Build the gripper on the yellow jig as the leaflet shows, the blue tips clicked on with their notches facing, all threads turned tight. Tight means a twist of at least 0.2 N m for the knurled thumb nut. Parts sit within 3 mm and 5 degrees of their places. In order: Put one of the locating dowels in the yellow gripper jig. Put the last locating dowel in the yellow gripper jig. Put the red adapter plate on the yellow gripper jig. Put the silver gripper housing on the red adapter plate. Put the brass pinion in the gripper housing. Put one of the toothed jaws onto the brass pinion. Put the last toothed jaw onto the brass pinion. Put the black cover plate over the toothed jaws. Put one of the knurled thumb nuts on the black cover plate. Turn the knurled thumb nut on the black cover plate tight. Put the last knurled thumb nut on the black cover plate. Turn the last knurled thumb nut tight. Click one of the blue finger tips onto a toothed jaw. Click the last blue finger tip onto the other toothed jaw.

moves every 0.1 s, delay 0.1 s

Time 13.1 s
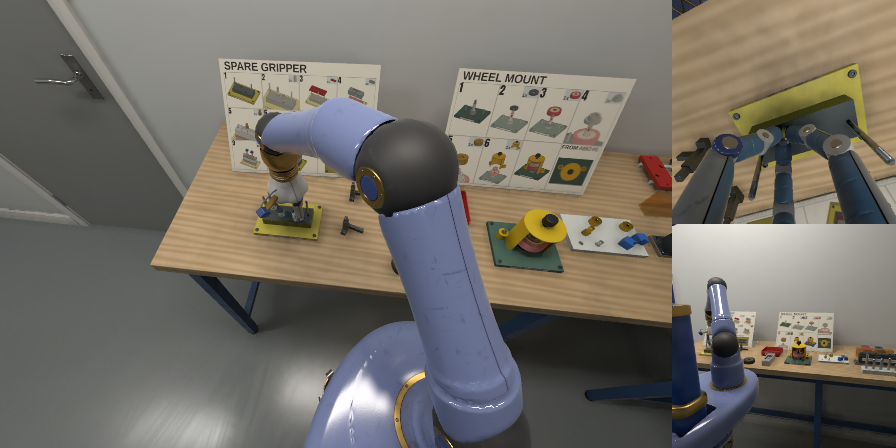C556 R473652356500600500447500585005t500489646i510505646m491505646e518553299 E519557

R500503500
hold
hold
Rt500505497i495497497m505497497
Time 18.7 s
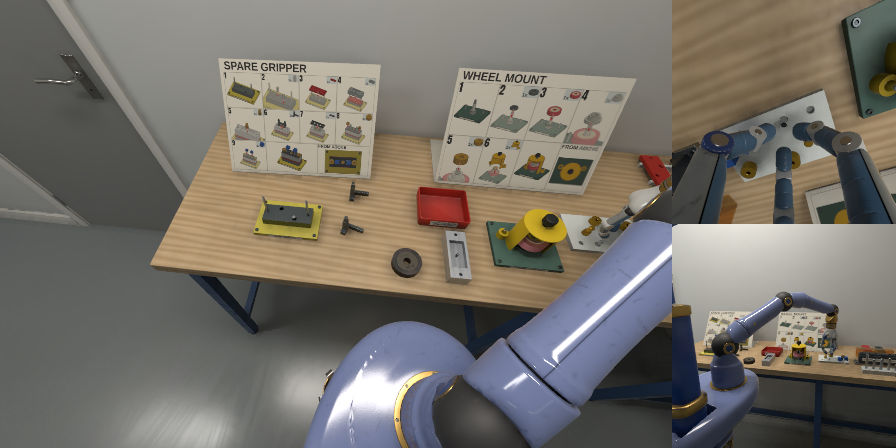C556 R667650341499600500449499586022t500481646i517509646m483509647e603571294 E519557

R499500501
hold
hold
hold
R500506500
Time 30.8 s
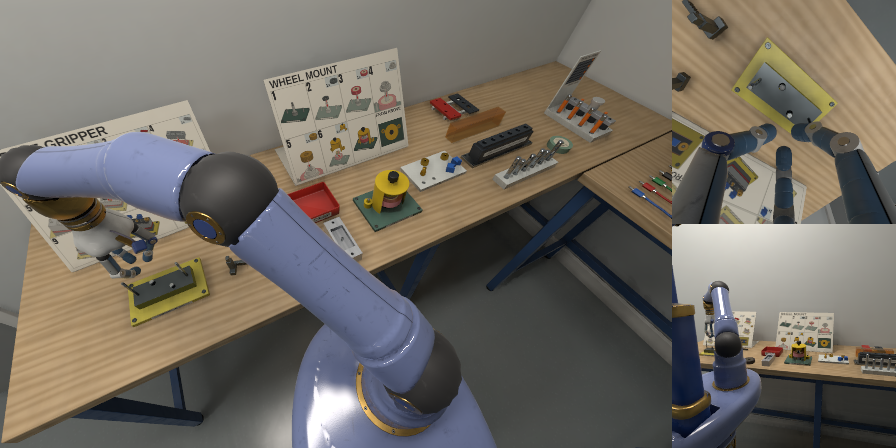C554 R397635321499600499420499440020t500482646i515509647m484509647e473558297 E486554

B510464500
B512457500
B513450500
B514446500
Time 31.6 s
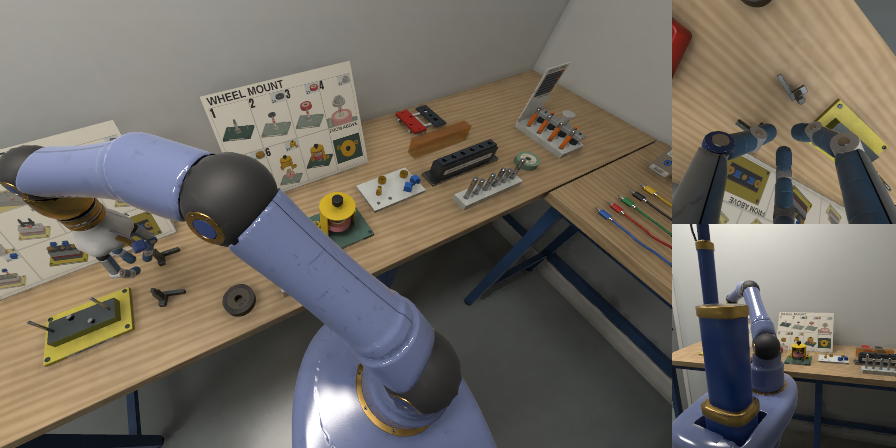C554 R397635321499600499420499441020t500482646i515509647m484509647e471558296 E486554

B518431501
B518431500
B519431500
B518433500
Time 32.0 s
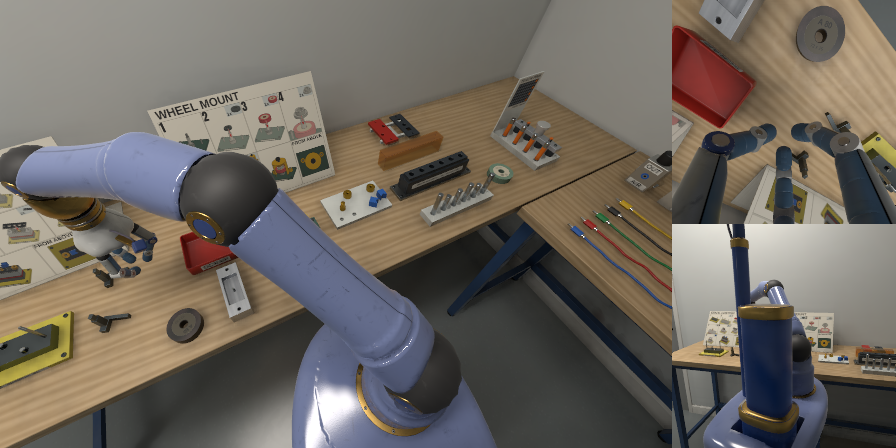C554 R397635321499600499420499440020t500482646i515509647m484509647e474558298 E486554

B517435500
B517437500
B516442500
B514447500
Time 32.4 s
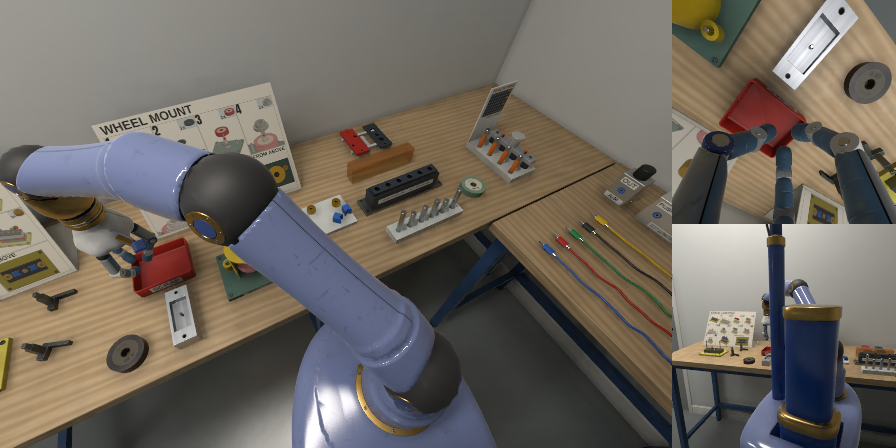C554 R397635321499600499420499440020t500482646i515509647m484509647e471558296 E486554

B513452500
B512456501
B510464500
B508471500
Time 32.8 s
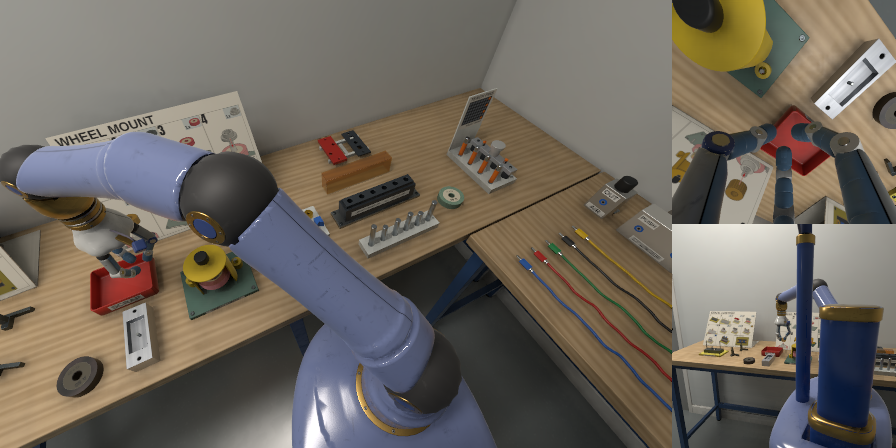C554 R397635321499600499420499441020t500482646i515509647m484509647e472558297 E486554

B506478500
B504485500
B502492500
B504494500
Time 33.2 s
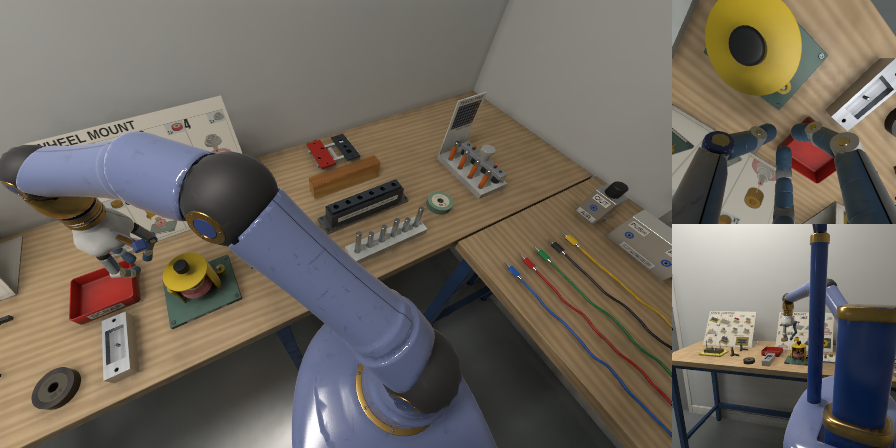C554 R397634321499600499420499441020t500482646i515509647m484509647e473558298 E486554

B513489500
B522481500
B526478500
B522481500
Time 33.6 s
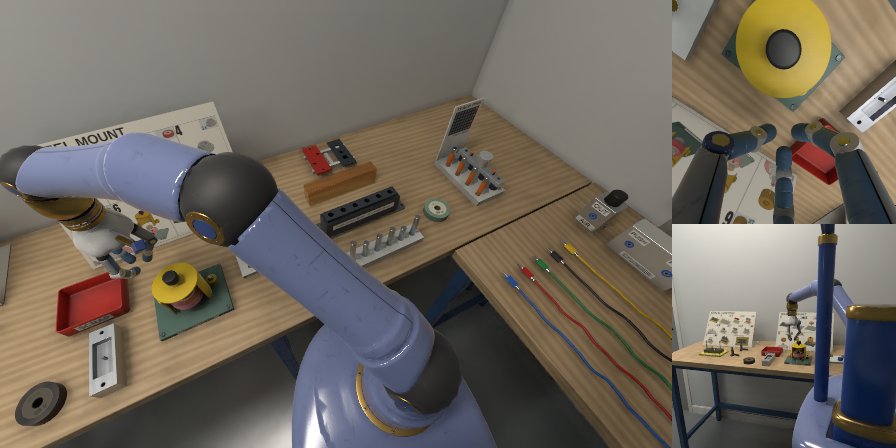C554 R397635321499600499420499441020t500482646i515509647m484509647e473558296 E486554

B513489501
hold
hold
hold
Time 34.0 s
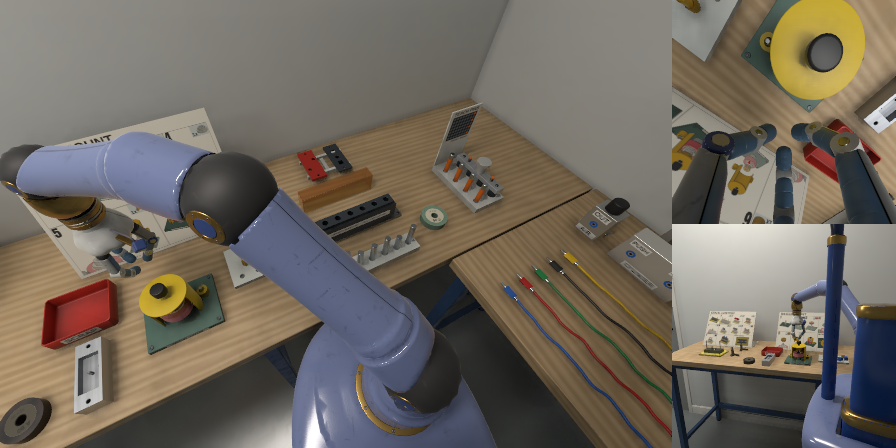C554 R397635321499600499420499440020t500482646i515509647m484509647e474558298 E486554

hold
hold
hold
hold
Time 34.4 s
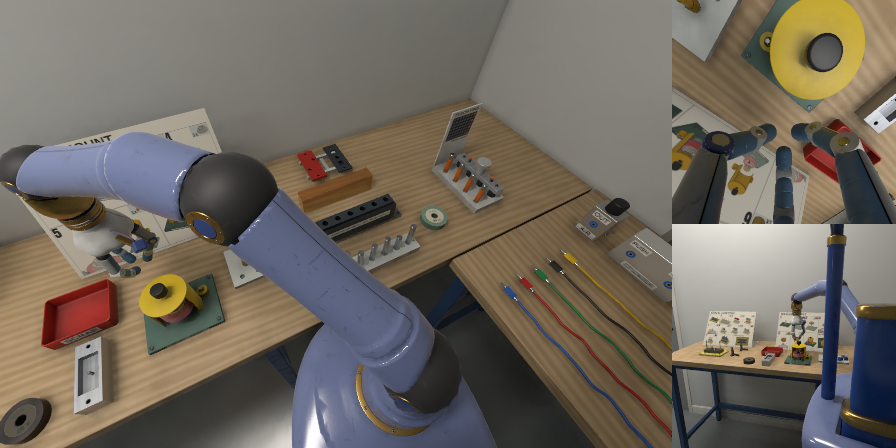C554 R397635321499600499420499440020t500482646i515509647m484509647e474558298 E486554

R501499501t500499500i501501500
R505493505500503500500t500493500i506503500m495503499
R511487512500506500500t500488500i511506500m490506499
R522487523500512500500t500484500i514508500m486508500
R532491533500518500500t500483500i516509500m484509500
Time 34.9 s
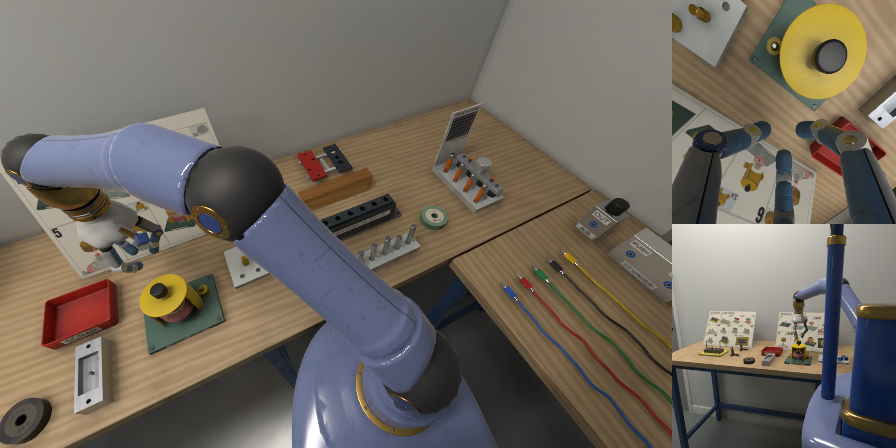C554 R400631325499600499416499446035t500473646i522513646m478512646e476557299 E486554

R537495540500521500500t500486500i513508500m487508500
R540499542500522499500
R540502542499522499500
R540503542500523500500
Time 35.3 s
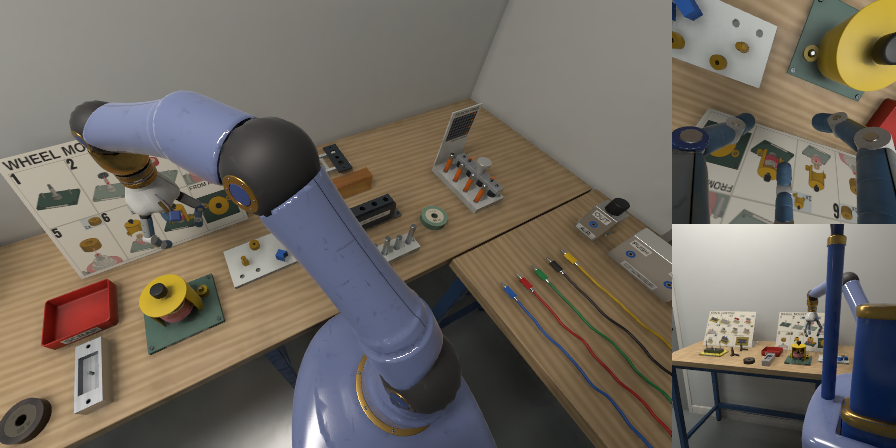C554 R416630342499600500403499475068t500457646i536521647m464521646e485551302 E486554

R540505542500523500500
R539505541500522499500
R540507542500522499500
R539508542500522499500
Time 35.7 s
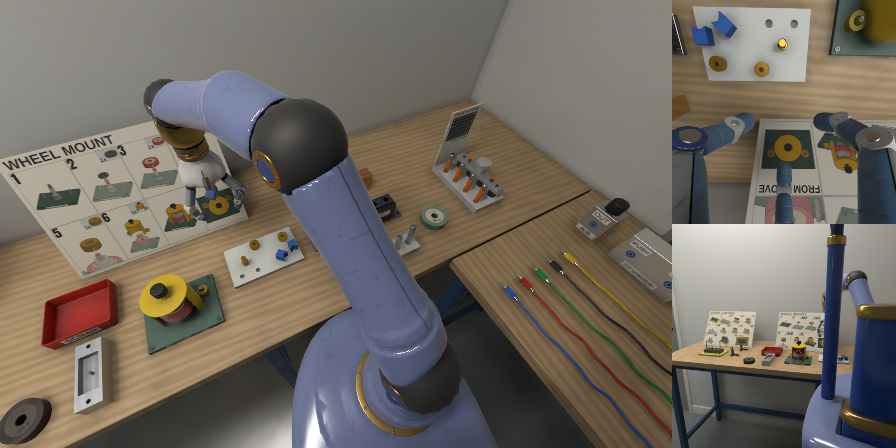C554 R434632361499600499400499509070t500457646i537522647m463522646e492550307 E486554

R539508541500522500500
R539509542501522500500
R540511542501522499500
R539511541500522499500
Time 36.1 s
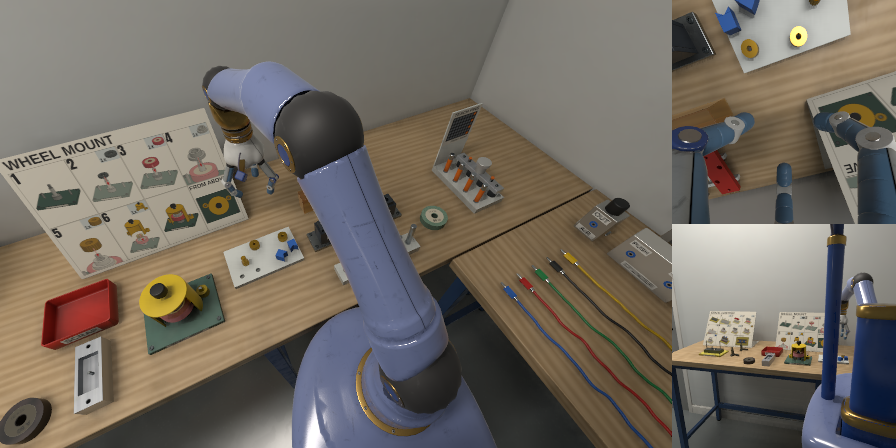C554 R450636379499600499409499541070t500457646i537522647m463522646e496552315 E486554

R539512541500522500500
R539513541501522500500
R538515540501521500500
R537516539501521500500
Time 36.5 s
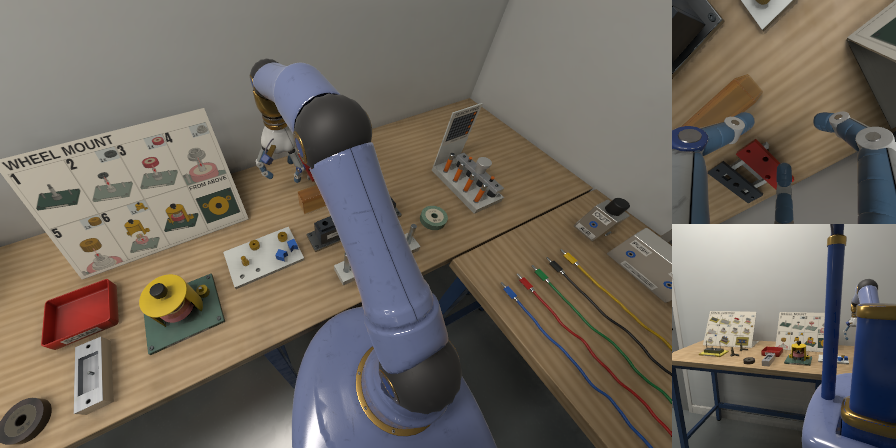C554 R467642397499600499428500569070t500457646i537522647m463522646e500559325 E486554

R536518538501520500500
R531520533501518500500
R523519524501513499500
R513516514501507500500
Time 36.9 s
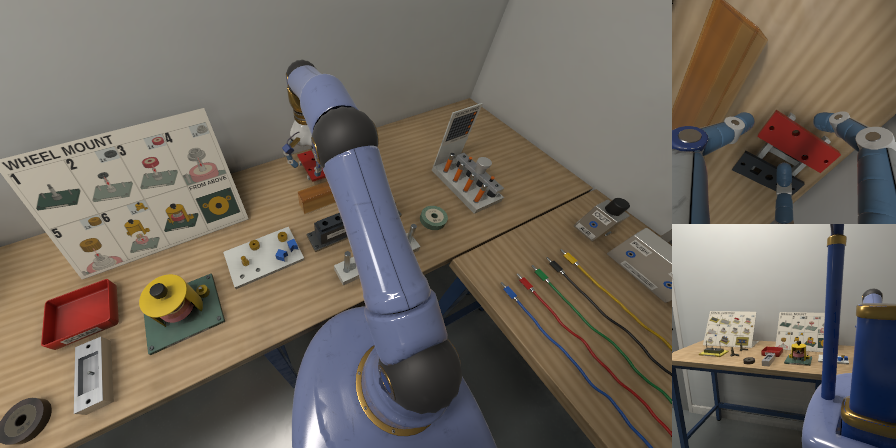C554 R482650413499600499450500587070t500457646i537522647m463522646e504570335 E486554

R505509506501503500500
R501503502
R500500500500500500500
hold
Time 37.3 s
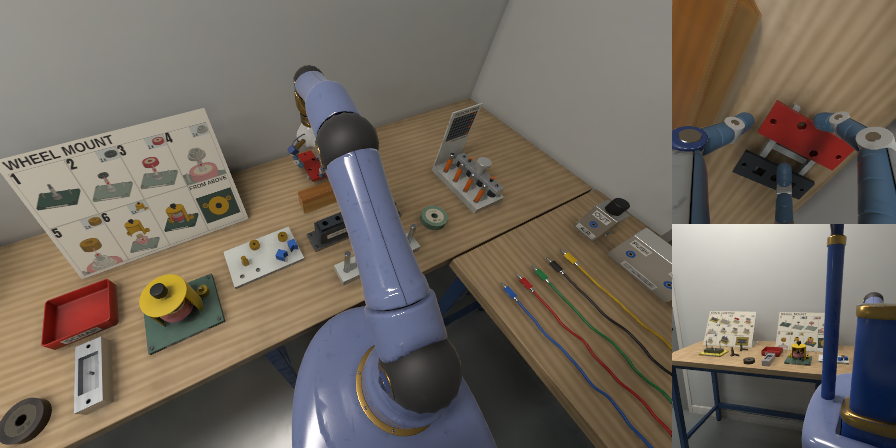C554 R484653415500600500454500589070t500457646i537522647m463522646e505574339 E486554

hold
R499506502501501500500
R499513503501502500500
R499515503500502500500
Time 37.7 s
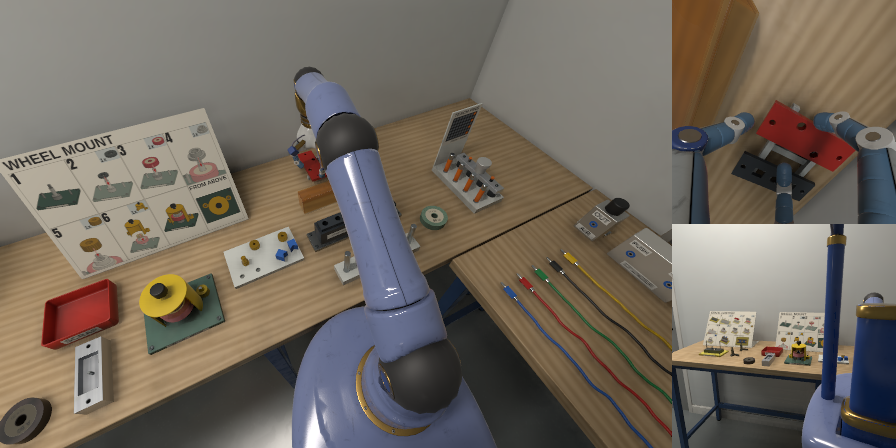C554 R484655416499600500455500589070t500457646i537522647m463522646e505575339 E486554

R500513502
R500512500
R500510500
R500505500
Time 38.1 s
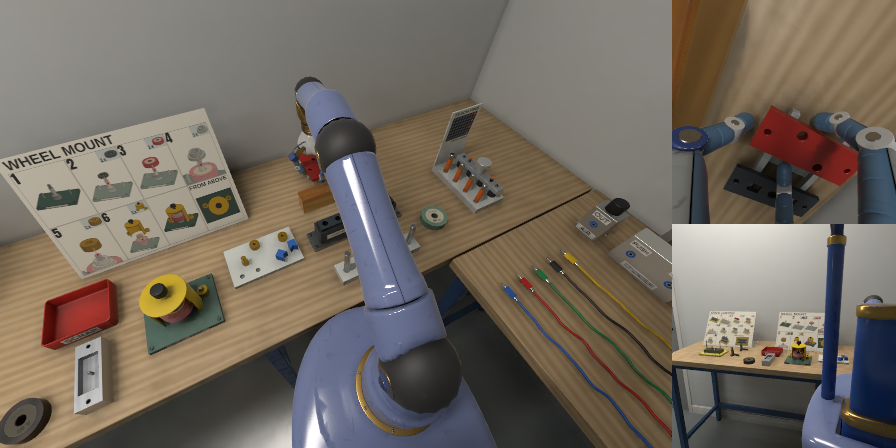C554 R484661416499600500456500590070t500457646i537522647m463522646e504578340 E486554

hold
hold
Rt500502500i498498500m502499500
Rt500504500i496497500m504497500
Rt500504500
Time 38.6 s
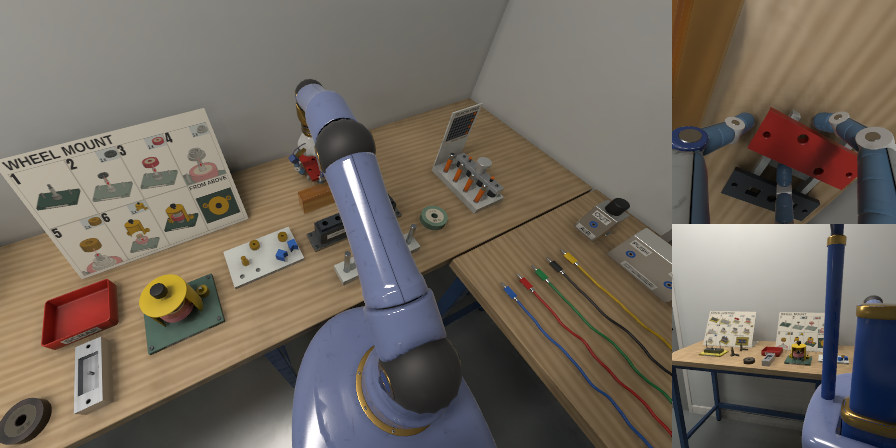C554 R484662417499600500456500590068t500458646i536521647m464521646e504578340 E486554

Rt500504500i496498500m504497500
Rt500504500i496498500m504498500
Rt500504500i496498500m504498500
Rt500504500i496498500m500501500
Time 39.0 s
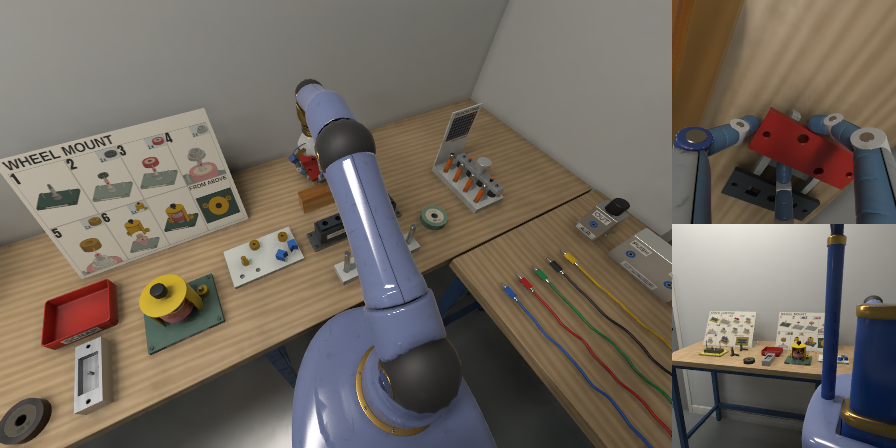C554 R484662417499600500456500590058t500463646i532518647m468518647e504578340 E486554

Rt500501500m503499500
Rt500506498i491495497m510495497
Rt500511497i485491495m516490495
Rt500513496i483490494m518490494
Ri483491494
Ri483492494
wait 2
R500490500
R500480499
